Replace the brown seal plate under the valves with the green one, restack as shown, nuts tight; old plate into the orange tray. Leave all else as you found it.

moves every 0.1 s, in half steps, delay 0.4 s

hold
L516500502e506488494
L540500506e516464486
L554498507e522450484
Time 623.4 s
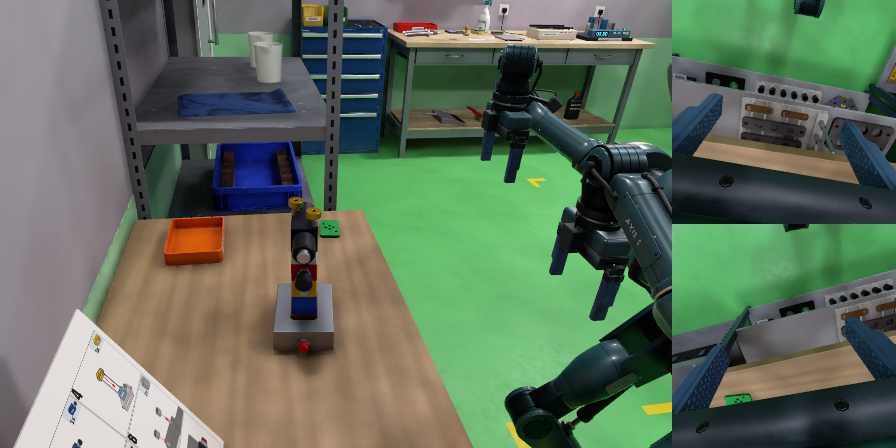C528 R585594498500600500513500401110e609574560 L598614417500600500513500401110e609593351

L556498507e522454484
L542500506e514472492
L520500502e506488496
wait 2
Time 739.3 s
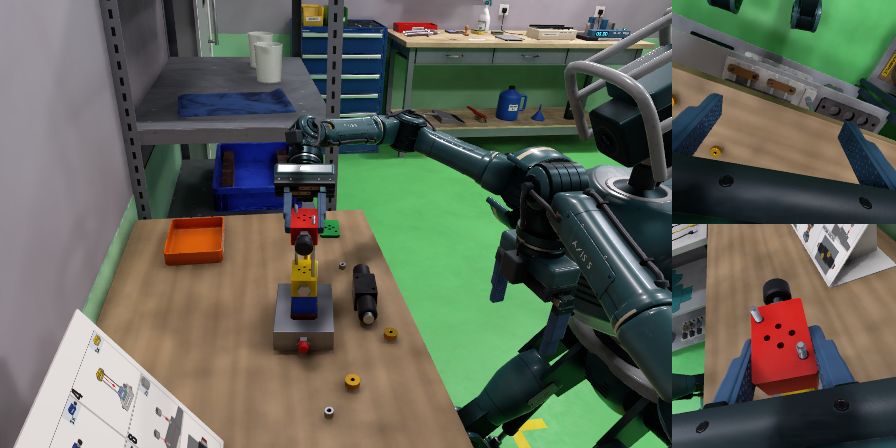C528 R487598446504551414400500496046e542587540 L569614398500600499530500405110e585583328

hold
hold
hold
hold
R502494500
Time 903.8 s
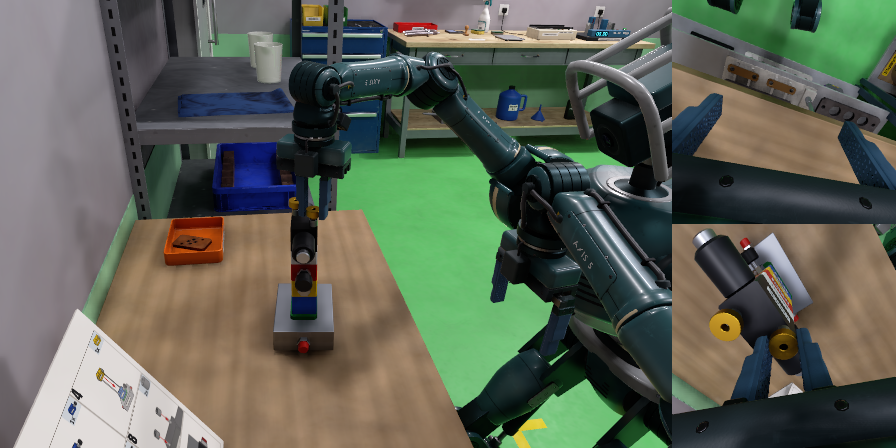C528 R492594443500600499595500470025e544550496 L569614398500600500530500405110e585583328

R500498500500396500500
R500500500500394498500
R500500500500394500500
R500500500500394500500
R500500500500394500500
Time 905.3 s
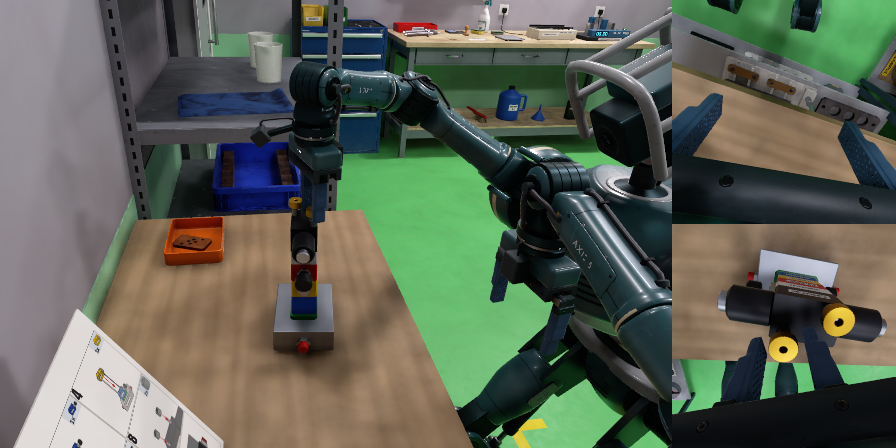C528 R491594443500600500441500580036e536560500 L569614398500600499530500405110e585583328

R500500500500392500500
R500500500500394500500
R500500500500394498500
R500500500500394500500
R500500500500392500500e498502500
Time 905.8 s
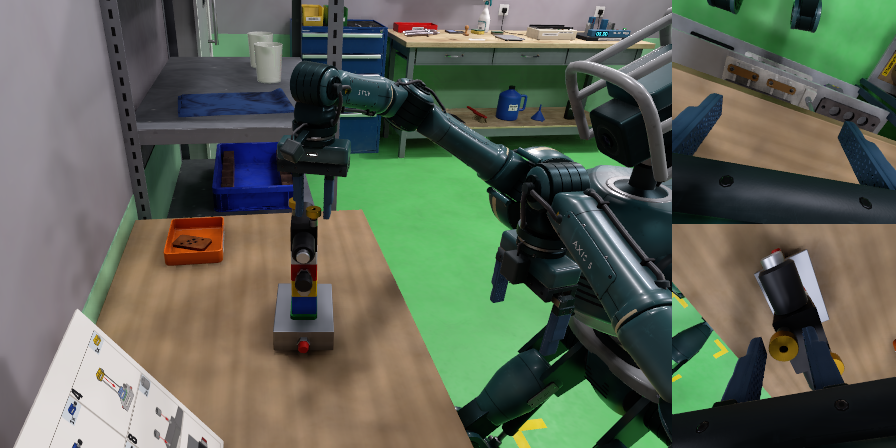C528 R491594443500600499401500484036e535563500 L569614398500600499530500405110e585583328

R500500502502394500500e504490499
R500500500500392500500
R500500498500392500500
R500502500500392500500e502498500
R500500500500392500500
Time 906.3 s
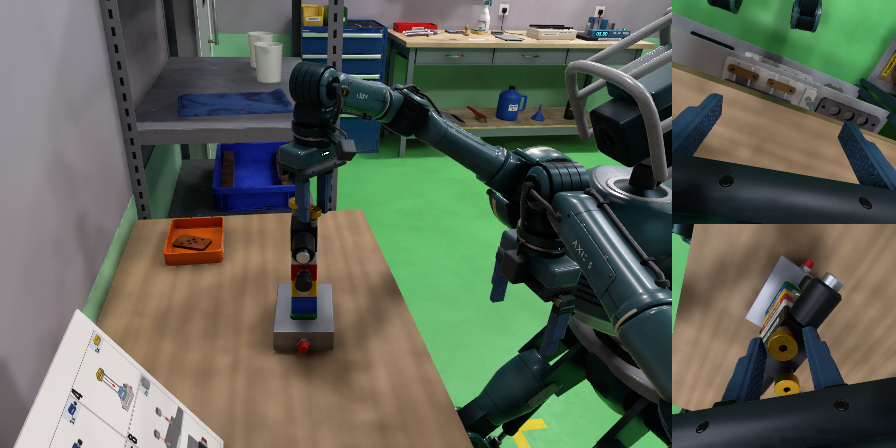C528 R491594443500600500449500414036e534565500 L569614398500600499530500405110e585583328

R500498500500400500464e502498498
R500502500500440500500
R500502500500488500500
R500500500500546500500
R500500500500588500500
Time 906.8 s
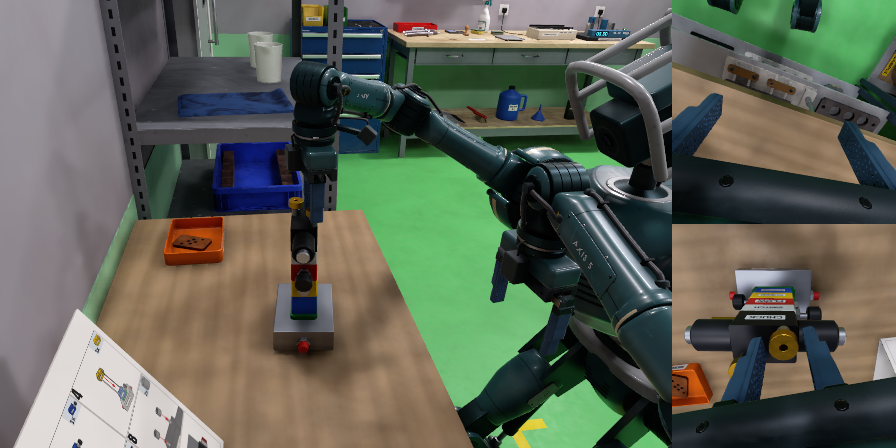C528 R492594443500600499543499410036e534565500 L569614398500600499530500405110e585583328

R500500500500608500500
R500500500500610500500e508484499
R500500500500612500500
R500500500500610500500
R500500500500610500500
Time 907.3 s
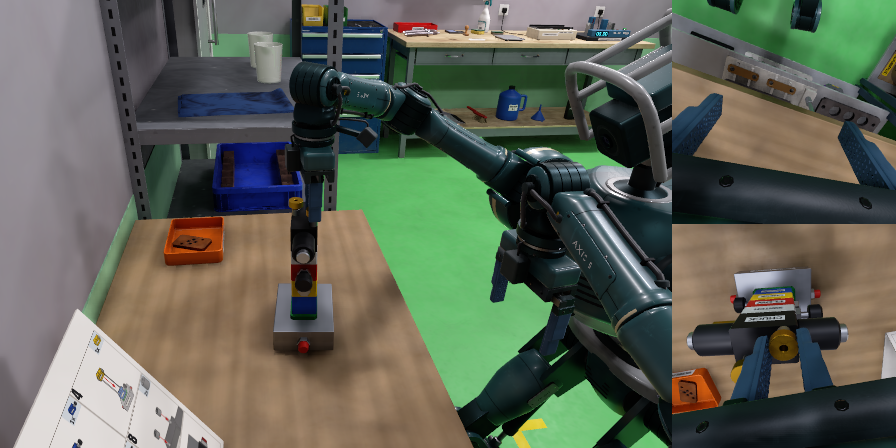C528 R491595443500600500489500401024e534564500 L569614398500600499530500405110e585583328

R500500498500612500500
R500500498500612500500e511484498
R498500498500610500500
R498500498500612500500
R498500498500612500500
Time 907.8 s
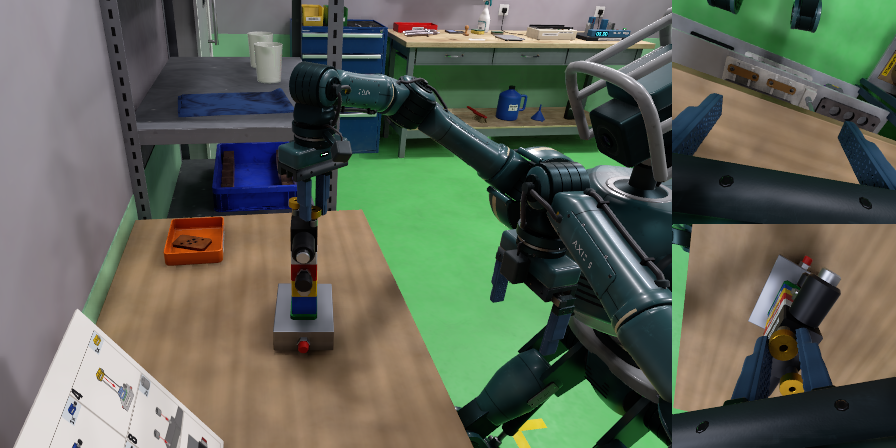C528 R492595443500600500414500448024e536561500 L569614398500600499530500405110e585583328

R498500500500610500500e511482496
R498500500500612500500
R498500500500610500500
R496500499500610500500
R496500499500612500500e514482490
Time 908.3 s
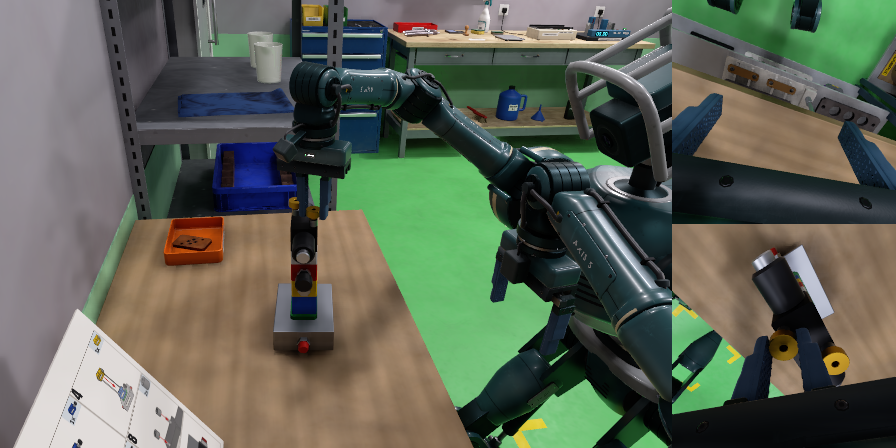C528 R492595443500600500411500546024e539557499 L570614398500600499530500405110e585583328

R496500499502612500500
R496500501502612500500
R496500501502612502500
R496500501502612502500e505496497
R496500501502610500500e498502500
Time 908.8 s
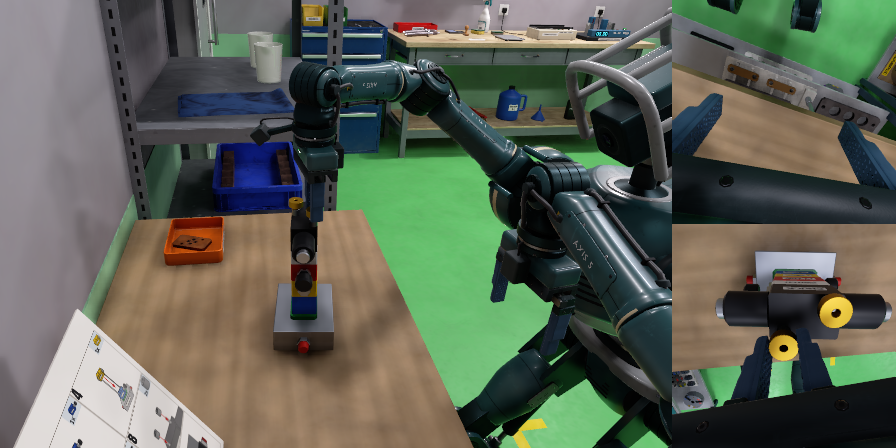C528 R492595443501600499493501600024e542552497 L570614398500600499530500405110e585583328

R496500501502610500500
R498500502502612500500e500500500
R498500502502612500500
R497500504500612500500
R497500504500612500500
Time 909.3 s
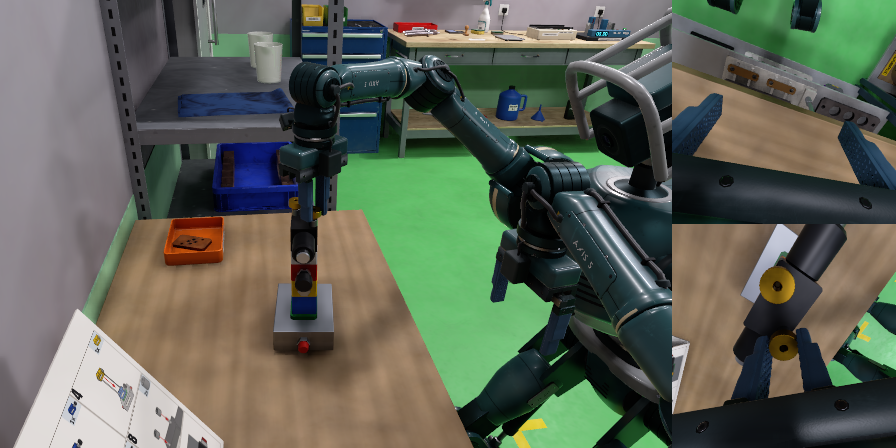C528 R492595443500600499581500559024e543551497 L570614398500600499530500405110e585583328

R497500504502602500500
R497500504502566500500
hold
R499500504500504500500
hold
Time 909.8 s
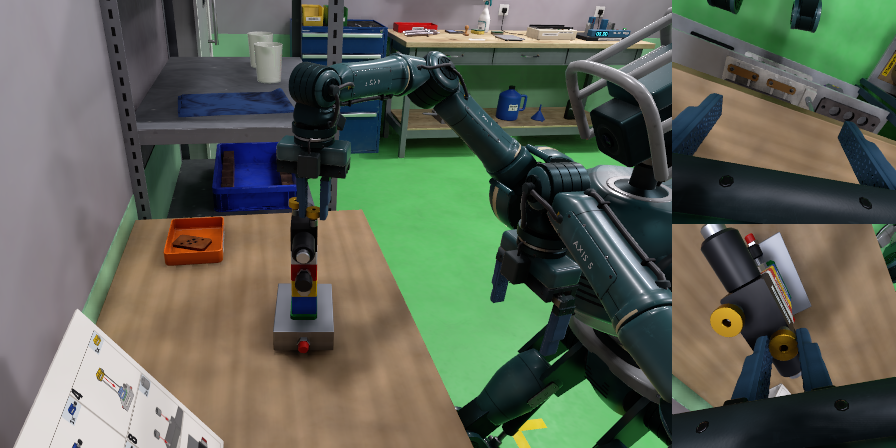C528 R492595443500600499593500463024e545549495 L569614398500600500530500405110e585583328

hold
R499500504500496500515
R499500504500486500512
R500500502500448500500
R500500498500412500500
R500500498500394500500
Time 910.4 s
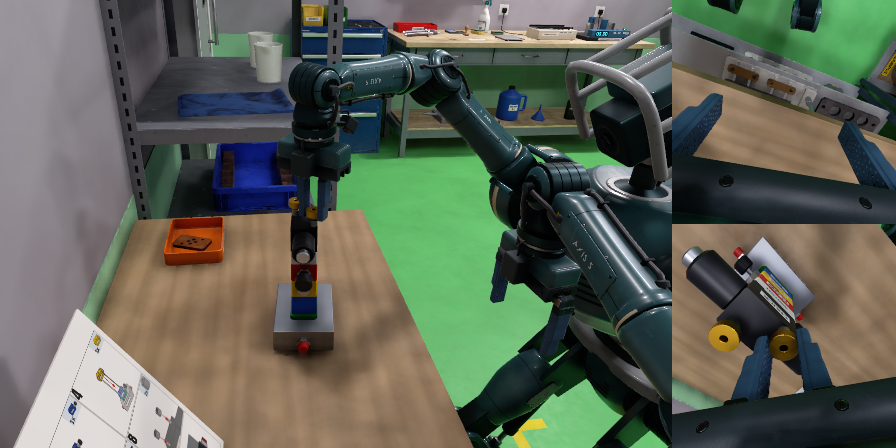C528 R492595443500600499588500453028e545548495 L569614398500600500530500405110e585583328

R500500500500390500500
R500500500500390500500
R500500500500390500500
R500500500500392500500
R500500500500390500500
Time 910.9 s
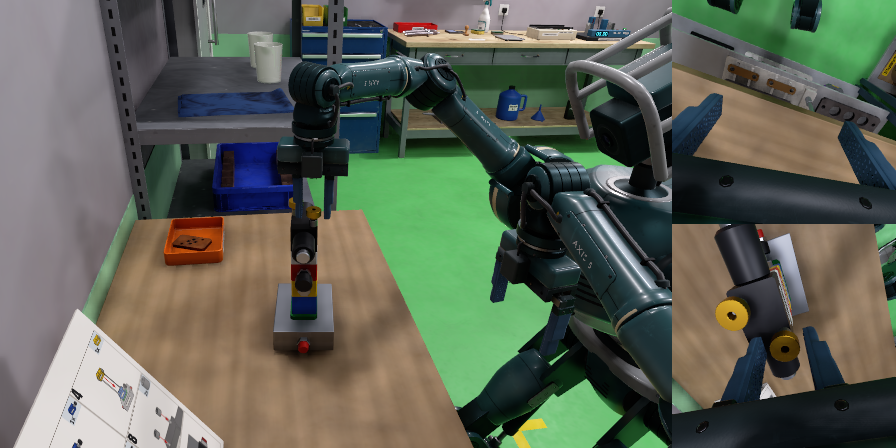C528 R492595443500600499596500527036e542552497 L569614398500600499530500405110e585583328

R498500500500390500500
R500500500500388500500e493512503
R500500500500390500500
R500500500500390500500
R500500500500390500500
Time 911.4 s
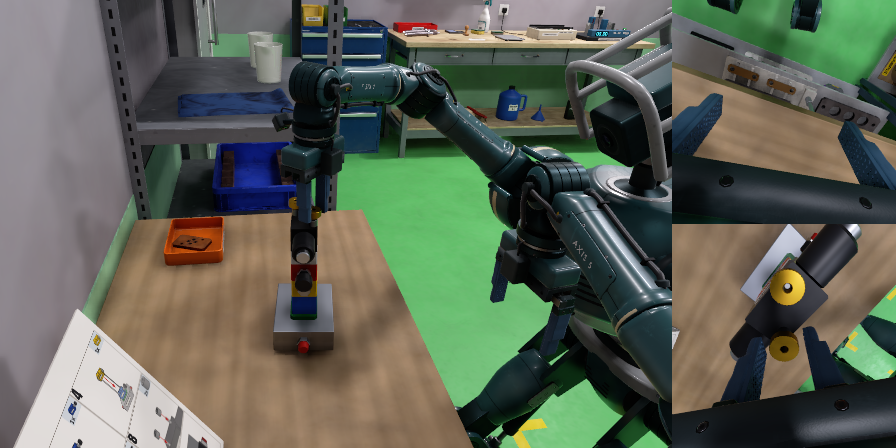C528 R491595443500600500528500596036e539557499 L569614398500600499530500405110e585583328

R500500500500390500500
R500500500500390500500
R500500498500390500500e494508501
R500500498500390500500
R500500500500390500500
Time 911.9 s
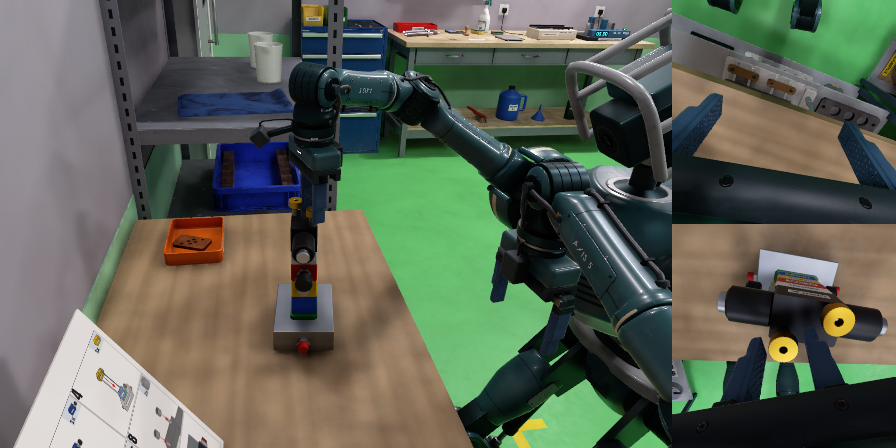C528 R491595443500600500441500581036e536560500 L569614398500600499530500405110e585583328

R500502500500390500500
R500500500500392500500
R500500500500390500500e496508499
R500500500500388500500
R500500500500390500500
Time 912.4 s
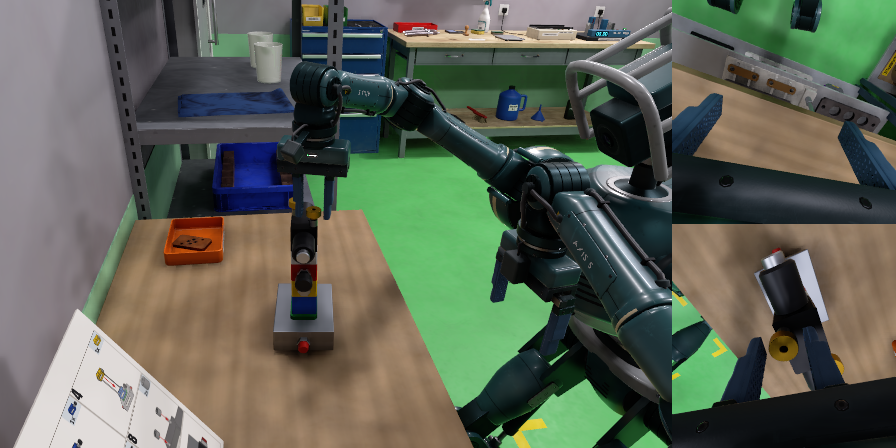C528 R491595443500600500402500482036e534563500 L569614398500600499530500405110e585583328

R500500500500390500500e500496498
R500500500500390500500
R500498500500392500500
R500502500502388500500e496506497
R500500500502396500464
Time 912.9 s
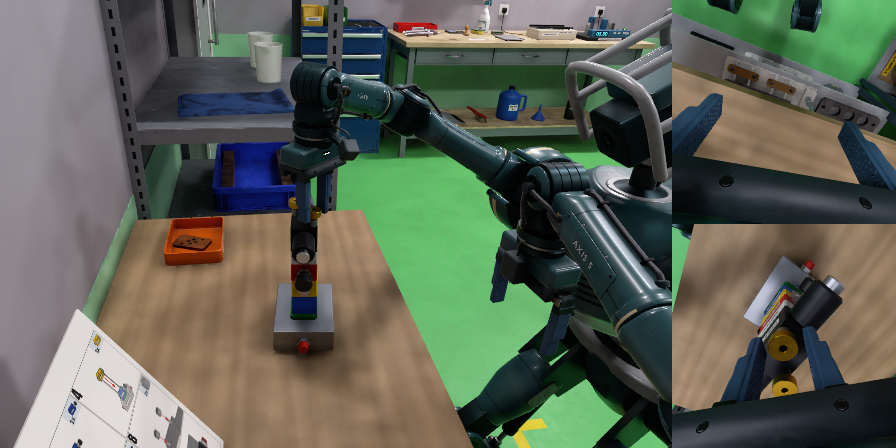C528 R491595443500600499454499411036e534565500 L569614398500600500530500405110e585583328

R500500500500438500500
R500502500500490500500
R500502500500546500500
R500502500500588500500
R500502500500608500500
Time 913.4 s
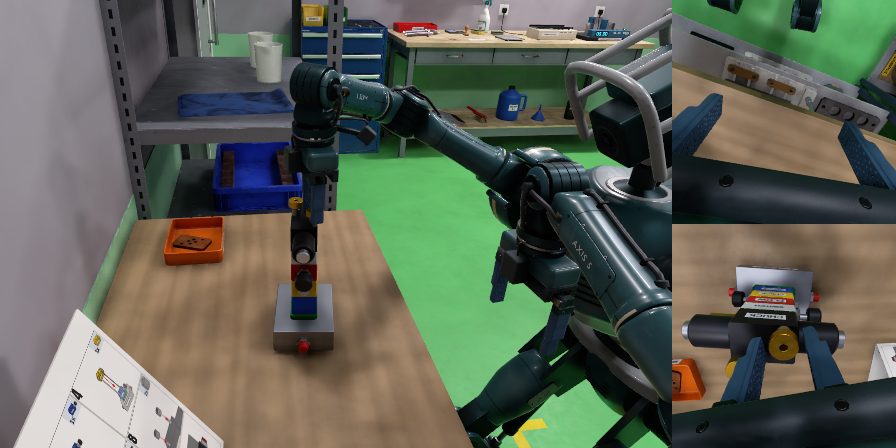C528 R492595443500600500546500411028e533566500 L569614398500600500530500405110e585583328

R500502500500612500500e506486499
R500502500500610500500
R500502500500612500500
R500502500500612500500
R498502500500610500500e508486499
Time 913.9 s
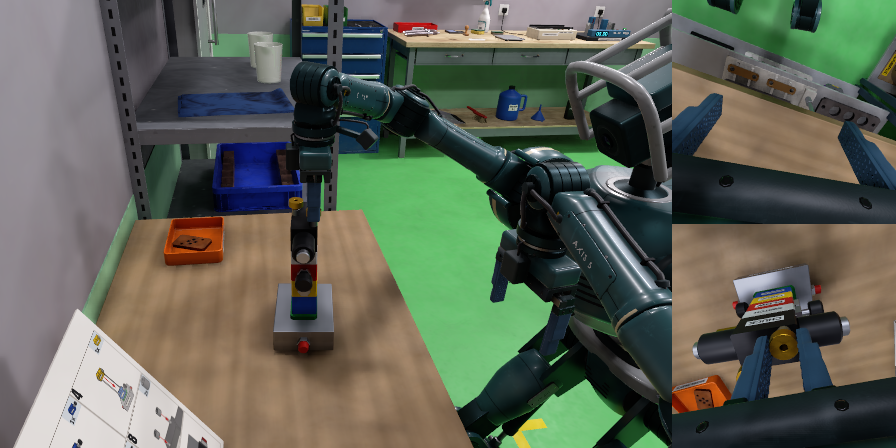C528 R492595443500600500487500401024e534565500 L569614398500600499530500405110e585583328

R498502498500612500500
R498502498500612500500
R498502498500610500500
R498502500500610500500
R498502500500610500500e511484498
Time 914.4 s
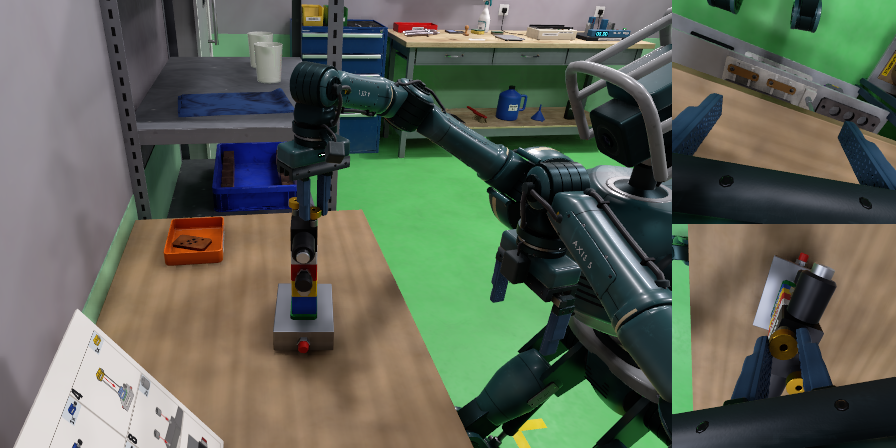C528 R492595443500600500408500460024e536561500 L570614398500600499530500405110e585583328

R498502500500612500500
R498502500500610500500
R498502500500610500500
R498502500500610500500e513484494
R496502499500612500500
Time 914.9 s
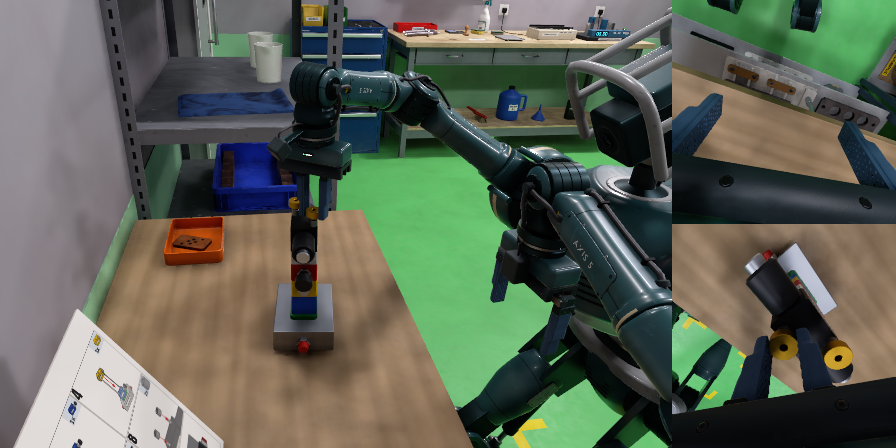C528 R492595443500600500424500565024e538558500 L570614398500600499530500405110e585583328

R496502499500610500500
R496502501502610500500
R498502502502610500500
R498502502502612500500e513482492
R498502502502612500500e507488495
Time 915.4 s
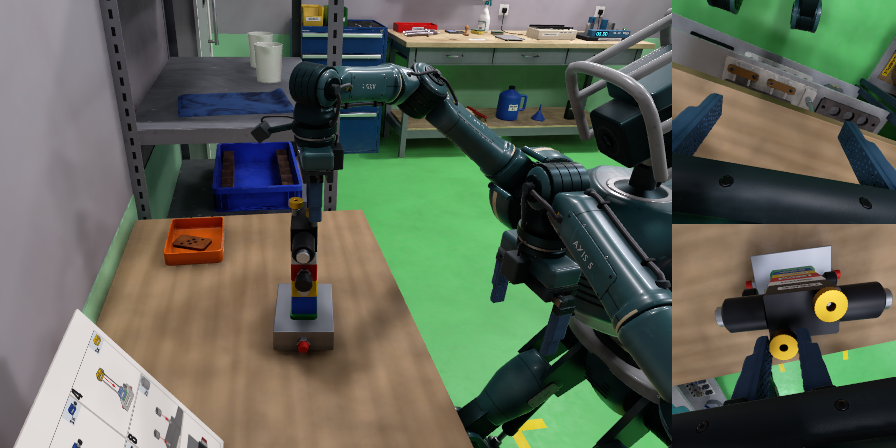C528 R492595443500600499516501599024e541554498 L570614398500600499530500405110e585583328

R498502502502610500500
R498502502502608500500e500502500
R498502502502610500500
R498502502500612500500
R498502502500604500500
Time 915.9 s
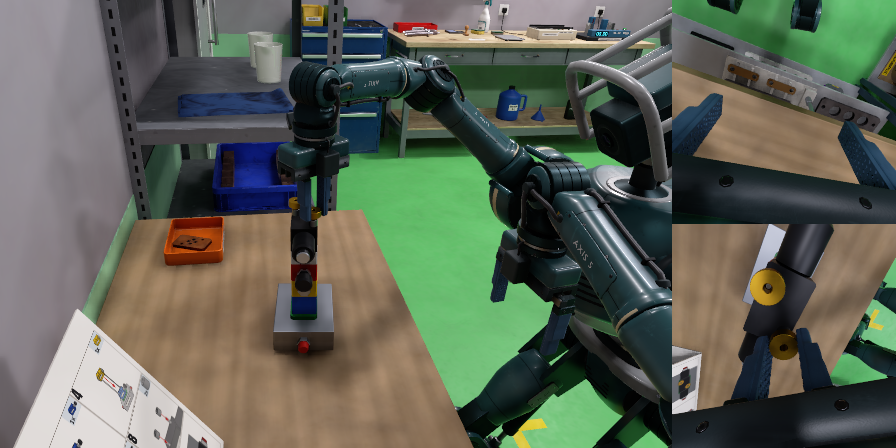C528 R492595443500600499588500547024e543551497 L570614398500600499530500405110e585583328

R498502502500566500500
hold
R500502502500504500500
hold
hold
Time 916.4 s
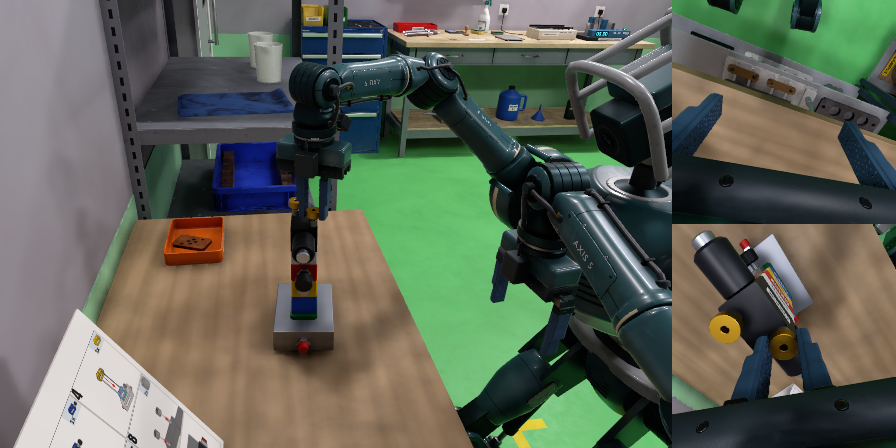C528 R492595443500600499588500452024e545549495 L570614398500600500530500405110e585583328

R498502502500496500515
R498502502500486500512
R500502502500450500500
R502500500500410500500
R500500498500392500500
R500500500500390500500
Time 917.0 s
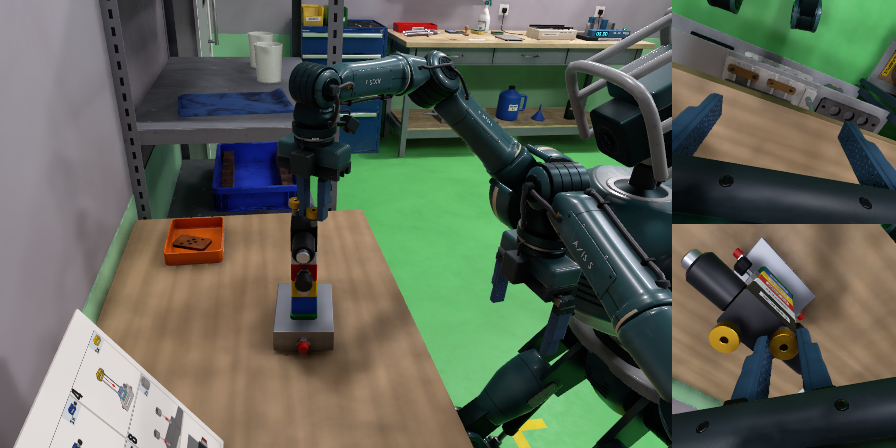C528 R491595443500600499588500452030e544549496 L569614398500600500530500405110e585583328

R500500500500388500500
R500500500500388500500
R500500500500390500500e491512503
R500500498500390500500
R500498498500388500500
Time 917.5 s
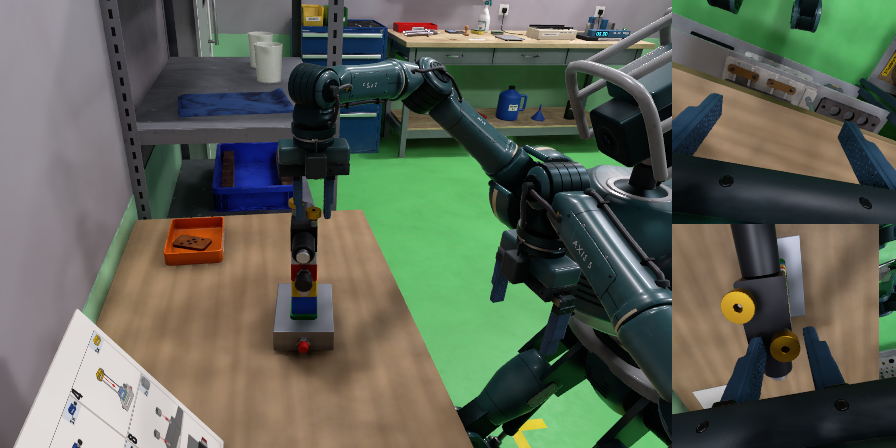C528 R491595443500600500594500534036e541554498 L569614398500600500530500405110e585583328

R500500500500390500500
R500500500500388500500
R500500500500390500500
R498500500500390500500e493510503
R500500500500390500500
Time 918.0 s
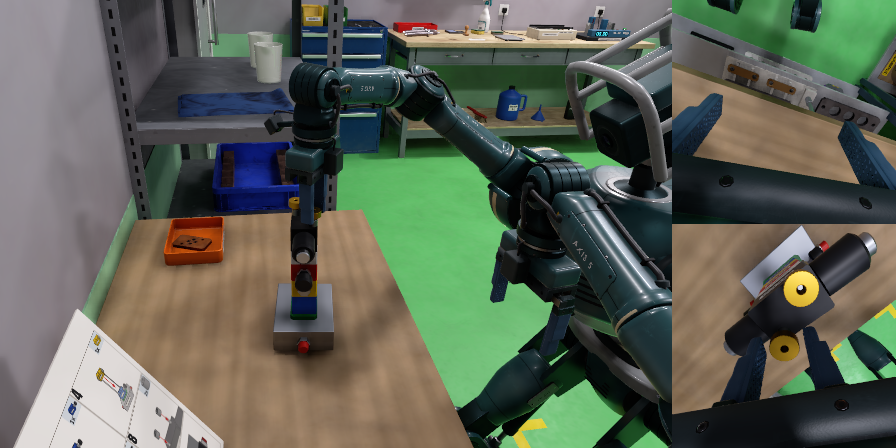C528 R492595443500600500520500598036e538558499 L569614398500600500530500405110e585583328

R500500500500388500500
R500500500500388500500
R500500500500388500500
R500500500500388500500
R500500500500390500500e496508499
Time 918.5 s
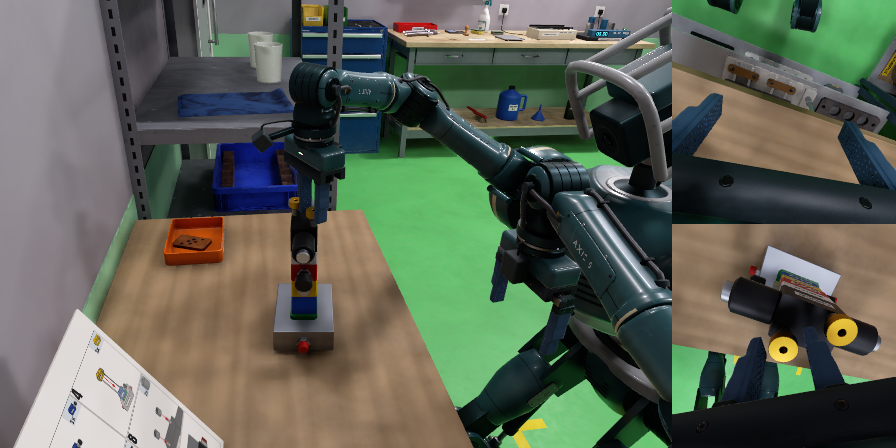C528 R492595443500600500427500568036e536561500 L569614398500600499530500405110e585583328

R500500500500390498500
R500500500500390500500
R500500500500388500500
R500500500500390500500e500498500
R500500500500388500500e502490498
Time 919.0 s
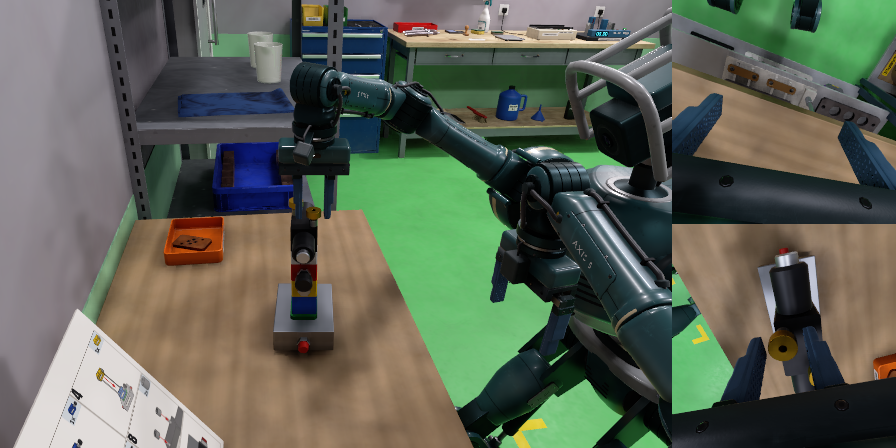C528 R491595443500600500407500463036e534564500 L569614398500600500530500405110e585583328

R500500500500388500500
R500500500500388500500
R500500500500390500500
R500500500500396500464
R500502500502438500500
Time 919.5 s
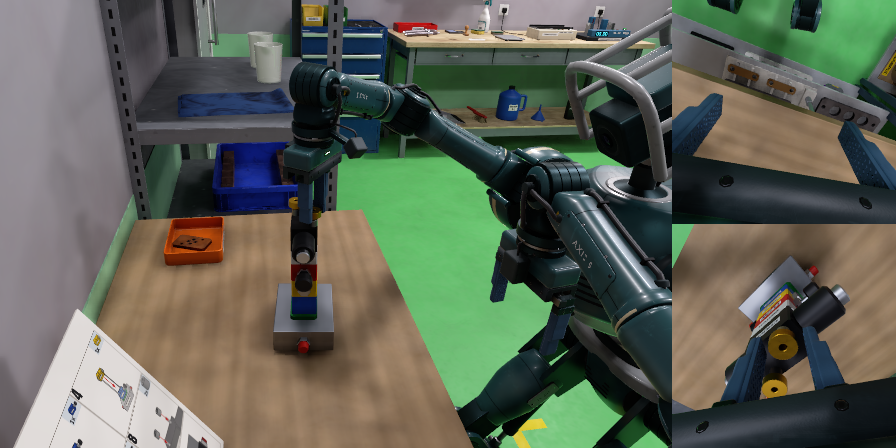C528 R491595443500600499484499401036e533565500 L569614398500600499530500405110e585583328

R500502500502488500500
R500502500500546500500e506490501
R500502500500590500500e514474502
R500502500500608500500
R500502500500610500500e510480500
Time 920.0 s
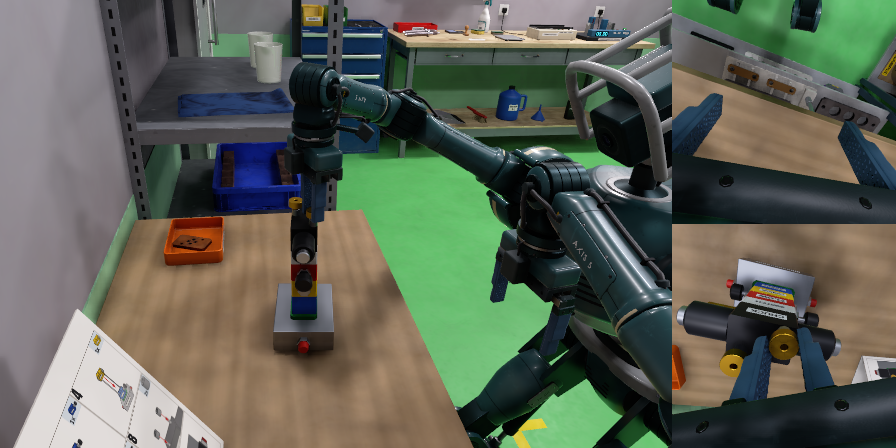C528 R491595443500600500548500412025e532568500 L569614398500600500530500405110e585583328

R500502500500610500500
R500502500500610500500
R500502498500610500500
R500502498500612500500e509486497
R500502498500610500500
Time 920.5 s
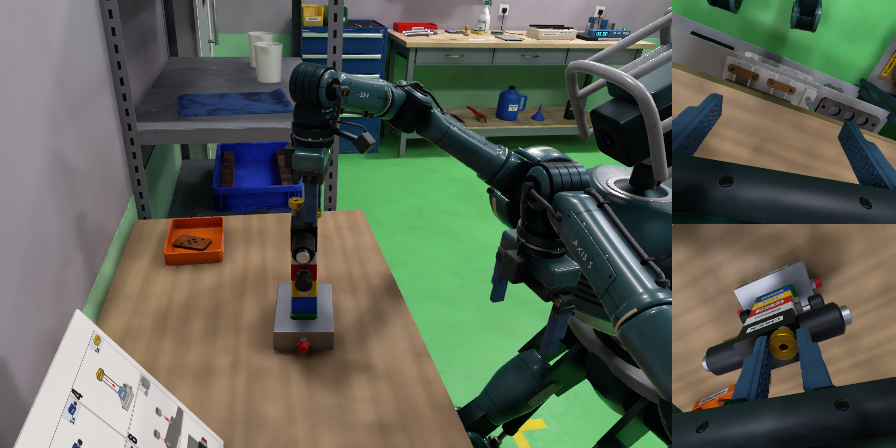C528 R491595443500600500468500405025e535562500 L569614398500600499530500405110e585583328

R500502498500612500500
R498502498500610500500
R498502498500610500500e511482494
R498502498500610500500
R498502498500612500500
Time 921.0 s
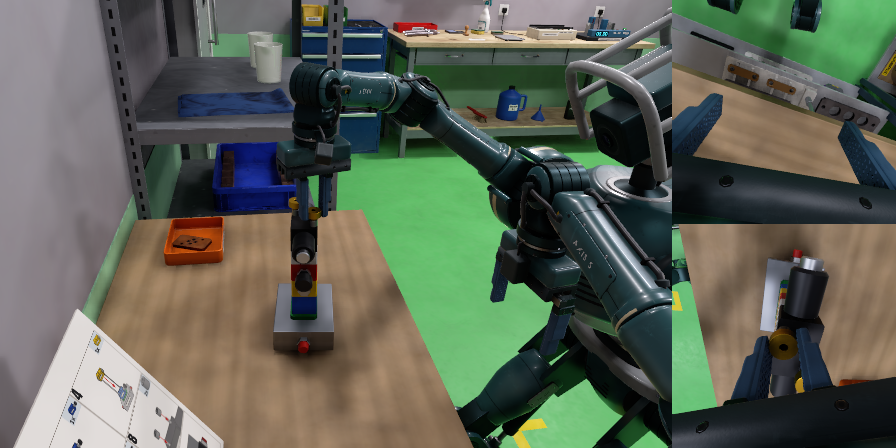C528 R492595444500600500403500478025e537559500 L570614398500600499530500405110e585583328

R496502497500612500500
R496502499500612500500
R496502499500610500500
R496502499500610500500
R496502499502610500500
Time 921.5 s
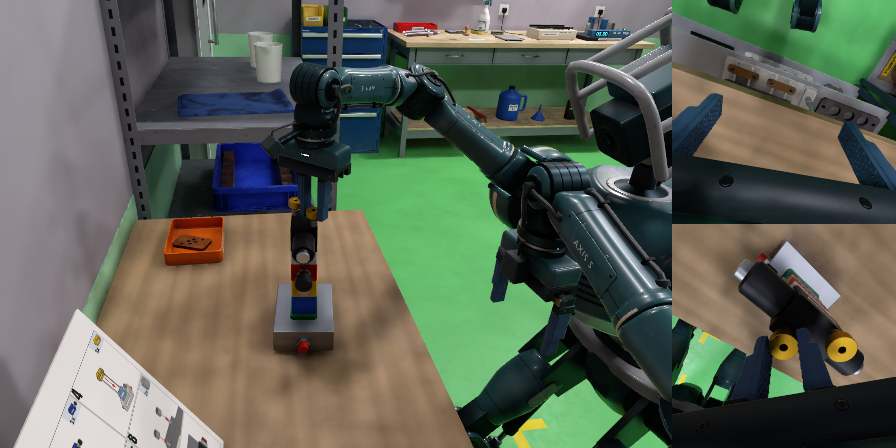C528 R492595443500600500430500572025e540555499 L570614398500600499530500405110e585583328

R496502501502612500500
R496502501502612502500
R496502501502610500500e505496497
R496502501502610500500
R495502503502612500500e498502500
